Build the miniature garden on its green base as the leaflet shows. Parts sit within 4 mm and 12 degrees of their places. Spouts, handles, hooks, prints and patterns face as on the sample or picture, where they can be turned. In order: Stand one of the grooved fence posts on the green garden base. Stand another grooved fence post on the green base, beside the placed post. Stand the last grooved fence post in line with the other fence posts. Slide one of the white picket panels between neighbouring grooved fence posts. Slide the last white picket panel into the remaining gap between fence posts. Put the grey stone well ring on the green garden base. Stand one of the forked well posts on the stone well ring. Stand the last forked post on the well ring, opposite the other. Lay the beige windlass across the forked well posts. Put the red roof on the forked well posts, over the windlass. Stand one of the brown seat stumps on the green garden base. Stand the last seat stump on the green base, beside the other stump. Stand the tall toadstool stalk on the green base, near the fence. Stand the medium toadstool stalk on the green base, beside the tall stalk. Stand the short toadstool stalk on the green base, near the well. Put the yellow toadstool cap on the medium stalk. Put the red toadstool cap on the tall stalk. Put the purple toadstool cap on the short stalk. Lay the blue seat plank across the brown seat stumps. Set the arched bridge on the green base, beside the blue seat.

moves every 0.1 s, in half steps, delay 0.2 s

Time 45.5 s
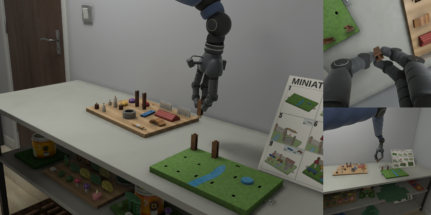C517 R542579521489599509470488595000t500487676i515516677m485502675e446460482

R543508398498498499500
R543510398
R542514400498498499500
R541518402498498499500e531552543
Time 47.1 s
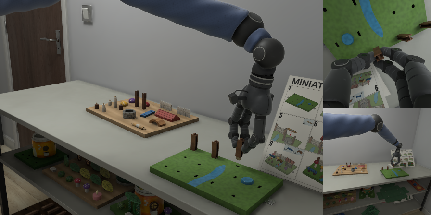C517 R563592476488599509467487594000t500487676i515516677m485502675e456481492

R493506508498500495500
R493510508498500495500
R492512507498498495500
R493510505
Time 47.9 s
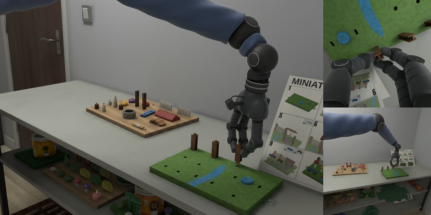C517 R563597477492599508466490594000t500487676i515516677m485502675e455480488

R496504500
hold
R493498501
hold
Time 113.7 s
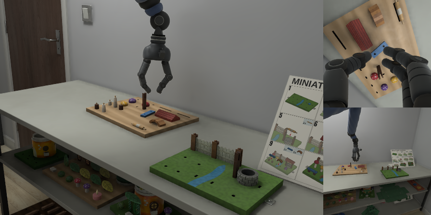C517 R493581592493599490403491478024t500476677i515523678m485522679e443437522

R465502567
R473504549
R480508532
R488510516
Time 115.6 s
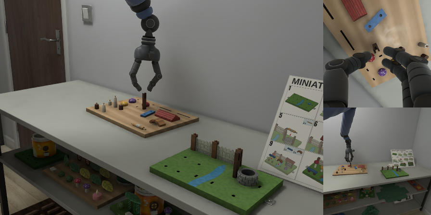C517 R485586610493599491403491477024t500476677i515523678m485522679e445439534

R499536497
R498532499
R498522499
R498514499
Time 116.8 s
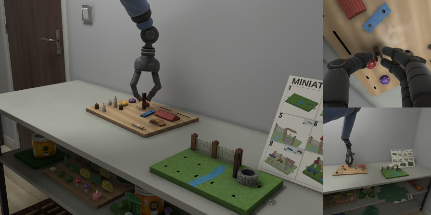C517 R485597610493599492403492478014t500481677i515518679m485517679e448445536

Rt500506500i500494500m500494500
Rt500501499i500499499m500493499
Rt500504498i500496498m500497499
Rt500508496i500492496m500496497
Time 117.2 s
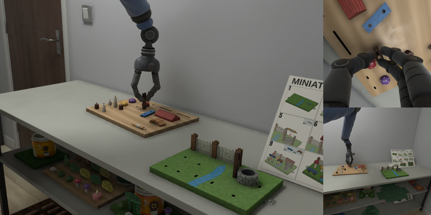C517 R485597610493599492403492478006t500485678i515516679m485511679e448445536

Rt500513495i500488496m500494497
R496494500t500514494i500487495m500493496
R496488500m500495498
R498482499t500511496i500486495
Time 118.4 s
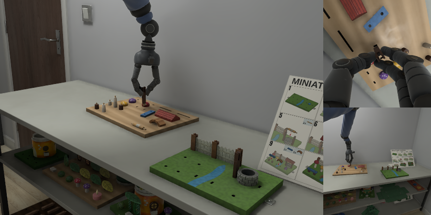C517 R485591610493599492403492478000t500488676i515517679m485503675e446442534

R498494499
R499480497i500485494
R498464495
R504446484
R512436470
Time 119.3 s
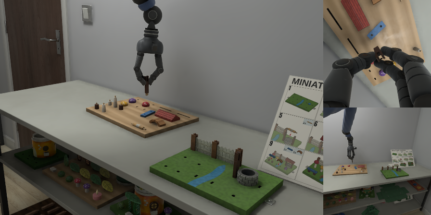C517 R491574599494599492403492478000t500488676i515516679m485503675e441433523

R545464411
R546472409
R547476407
R548480406
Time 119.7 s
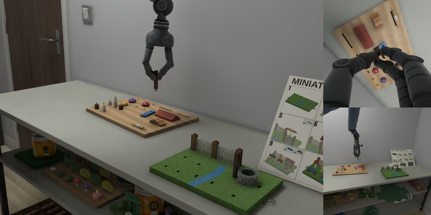C517 R501566580493599492403491478000t500488676i515516679m485503675e438430512

R547482405497498501500
R547486405
R548488406
R548490406
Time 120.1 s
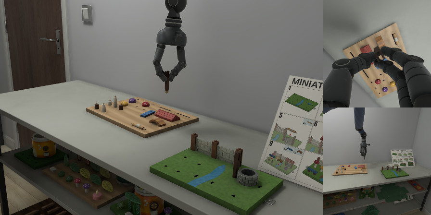C517 R512563559492599491403490477000t500488676i515516679m485503675e436429504

R547492405
R547494405
R548494406498498499500
R548496406
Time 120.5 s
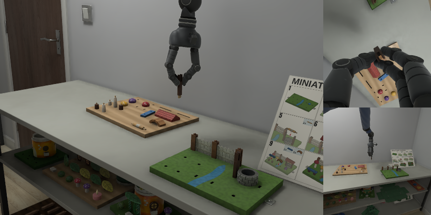C517 R523562539492599491403490477000t500488676i515516679m485503675e435431499

R547496405
R548498403
R547500405
R547502405496498500500
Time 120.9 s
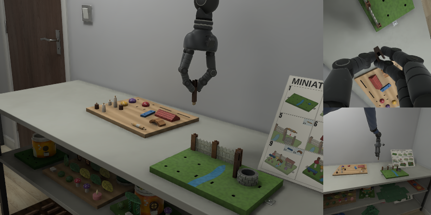C517 R534562518492599491403490476000t500488676i515516679m485503675e437434497

R547502405
R547502405t500509496i500484494
R547506405
R547510405
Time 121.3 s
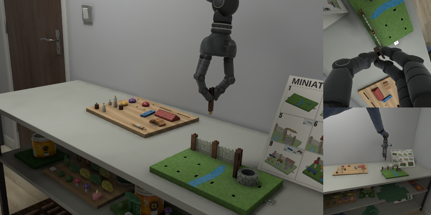C517 R545563498491599489404488476000t500488676i515516679m485503675e441440498

R547514405
R546518406
R546522406498498499500
R543526407
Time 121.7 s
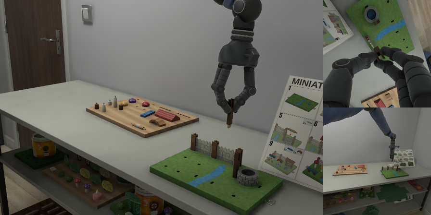C517 R556566477491599489404488476000t500488676i515516679m485503675e448452499

R541538411
R537546418e540616497
R528552433e532608493
R519552453e523598488
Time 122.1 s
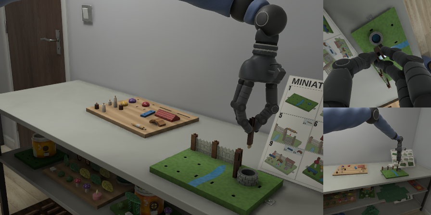C517 R566575458490599489404488475000t500488676i515516679m485503675e456471499

R508546473499500497500
R502538485
R497526494
R495516497
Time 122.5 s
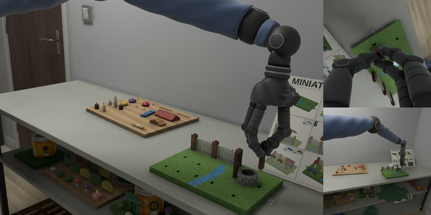C517 R570586451490599488404487475000t500488676i515516679m485503675e459484497

R495506502
hold
hold
hold
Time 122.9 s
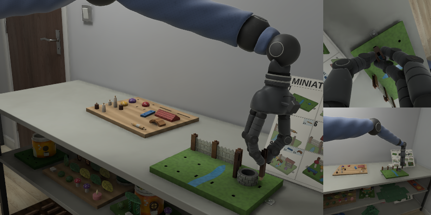C517 R570588450491599488404488475000t500488676i515516679m485503675e459485497

R494502503
R493508505
R493512505
R493512505501502498500
R492510502
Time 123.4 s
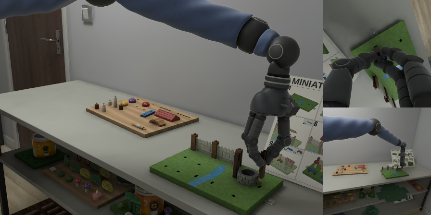C517 R570590451491599488404488475000t500488676i515516679m485503675e459486497

R492506502
R492504502
R494504503
R495506502
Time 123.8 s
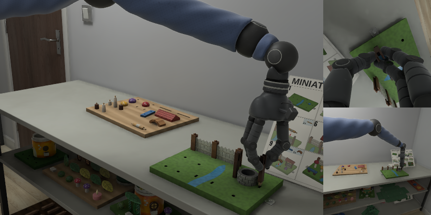C517 R570593451491599489404489476000t500488676i515516679m485503675e459487496

R493504501
R493500501i500483493
hold
hold
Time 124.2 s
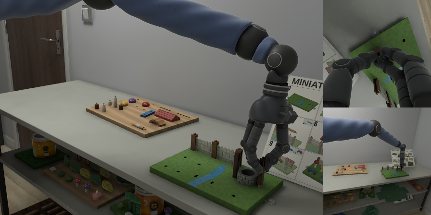C517 R570595451491599489404489476000t500488676i515516679m485503675e459488496

R493500501t500515493i500479491m500495498
R493502501t500519491i500476489m500492496
R493504501t500520491m500491496
R493506501t500519491i500475489
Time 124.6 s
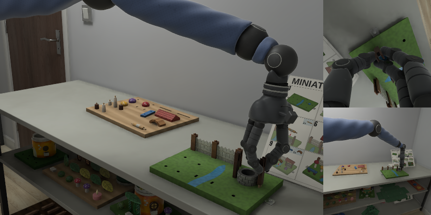C517 R570595451491599489404489476000t500488676i515516679m485501674e459488496

R493508501
R493508501
R493508501
R493508501
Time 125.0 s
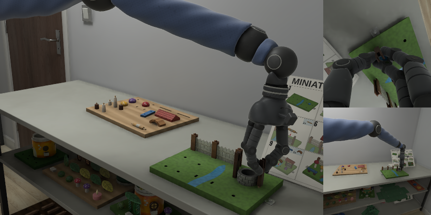C517 R570596452491599489404489476000t500489676i515516679m485500674e459489496

hold
R490504501
hold
R493504501
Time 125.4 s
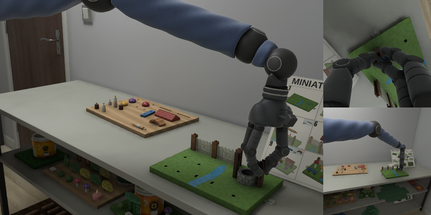C517 R570597452491599488404489476000t500489676i515516679m485500674e459490496

hold
hold
R493500501
R492498502t500514494i500481492m500496498
R492498502t500505498i500493498m500498499
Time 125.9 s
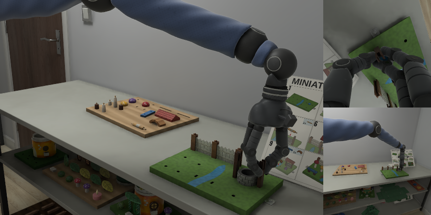C517 R570597452491599488404489476000t500489676i515516679m485500674e459490496

R492496502t500499500i500501500m500501500
Rt500498500i500502500m500502500
Rt500497500i500503500m500504500
Rt500496500i500503500m500505500
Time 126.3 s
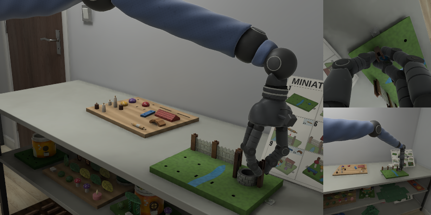C517 R570597452491599489404489476000t500487676i515518679m485501674e459489496

Rt500490500i500507499m500515502
Rt500492500m500516503
Ri500502499m500514503
Ri500498500m500508502
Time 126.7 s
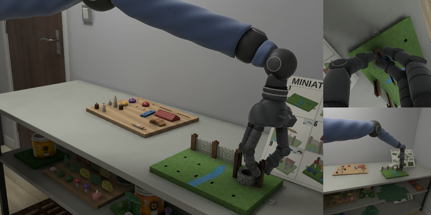C517 R570597452491599489404489476017t500479676i515524678m485513675e459489496

R491494504m500504502
hold
hold
Rm500501500
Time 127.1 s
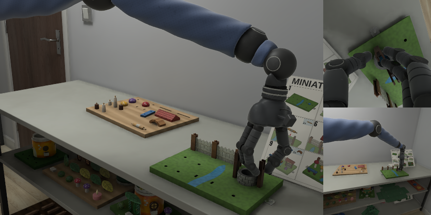C517 R570597452491599489404489476022t500477676i515522678m485521678e459488496

hold
R493490501
R493480501
R494464503
R494448503
R494446503
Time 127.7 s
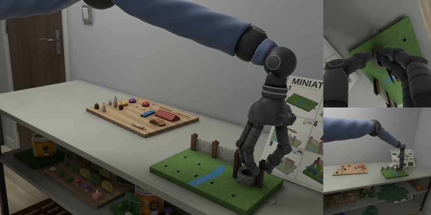C517 R570595452491599489404489476022t500477676i515522678m485522678e459486496

R493456501
R493470501
hold
hold
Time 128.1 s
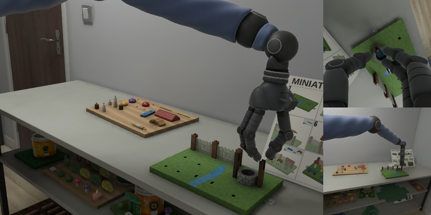C517 R570585452491599489404489476022t500477676i515522678m485522678e458481497

hold
hold
Rt500497501i500502501m500502501
Rt500482506i500517505m500517505
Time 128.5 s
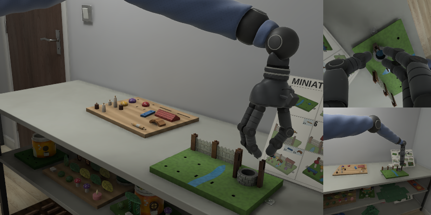C517 R570584452491599489404489476022t500477676i515522678m485522678e458481497

Rt500458507i500542506m500538506
Rt500440500i500553501m500559500
Rt500448495i500549496m500549497
Rt500470493i500534493m500535493
Rt500487495
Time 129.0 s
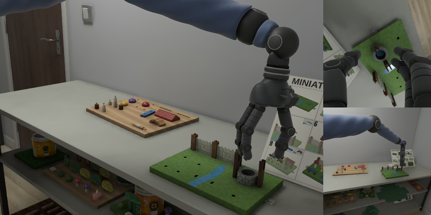C517 R570584452491599489404489476114t500429683i515565684m485566684e458481497

hold
Rm500503499
R493496505t500507500i500493500m500492500
R487496511500498500500t500513500i500488500m500487500
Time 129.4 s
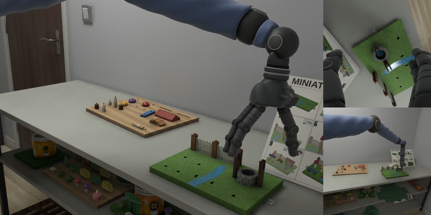C517 R570584452491599489404489476152t500409676i515590678m485590678e458481497

R479498521503496499500t500513500i500488500m500488500
R470500529503496499500t500510500i500489500m500489500
R463500537503496499500t500507500i500489500m500489500e492478493
R459498544501494498500t500506500i500489500m500488500e490474490
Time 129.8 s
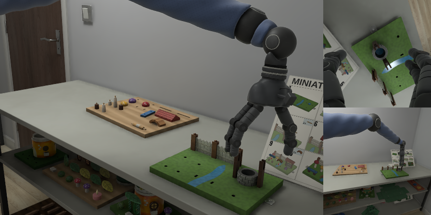C517 R567585455492599490404489474134t500421677i515578678m485577678e456475496

R455500548503492499500t500505500i500489500m500489500
R454500550503492499500t500506500i500489500m500489500
R456500551503494499500t500507500i500489500m500488500
R456500551503494499500t500508500i500489500m500488500
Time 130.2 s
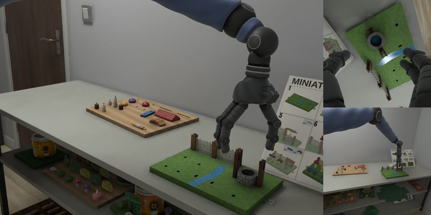C517 R559586464493599491405491469113t500429677i515565678m485564678e450463491

R454500550503494499500t500509500i500489500m500488500
R452500549503492499500t500509500i500489498m500488495
R454500550503492499500t500509500i500488493m500488490
R456500551504494500500t500509499i500488487m500487483
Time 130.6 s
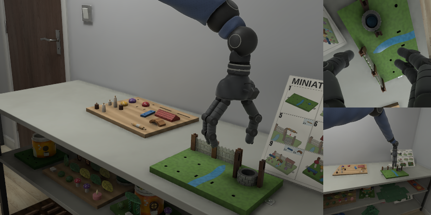C517 R550587475495600492407492465090t500438677i515552678m485550678e445453486

R456502549504494500500t500509500i500487484m500489486e492498482
R456500546503492499500t500511494i500489488m500490491e491500479
R455500548503492499500t500512489i500490494m500490497
R454500550503494499500t500512485i500490498m500494499
